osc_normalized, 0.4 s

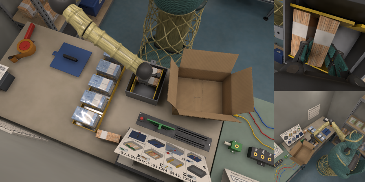R 595 7 86, -25 -3 -97, 97 4 -25, 44. Base. Camera 1053 153 1207, -31 -14 -94, -37 93 -2

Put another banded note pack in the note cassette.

[-0.010, 0.001, -0.003, 0.000, 0.000, 0.000, -0.05, 0.000, 0.000, 0.000]
